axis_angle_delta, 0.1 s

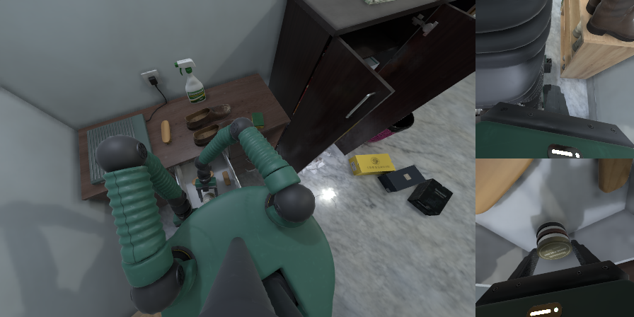R 292 52 67, -53 22 -82, -38 -92 0, 78. L 164 171 163, -48 13 -87, 26 97 0, 0. Camera 85 -27 1028, 34 -18 -92, -47 -88 0

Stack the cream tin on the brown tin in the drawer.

right position: 0.1 0.0 -0.2; rotation: -0.47 -0.88 -0.07 0.4; gripper: 8.8
left position: 0.0 0.0 0.0; rotation: 0.99 0.17 0.03 0.1; gripper: 0.0
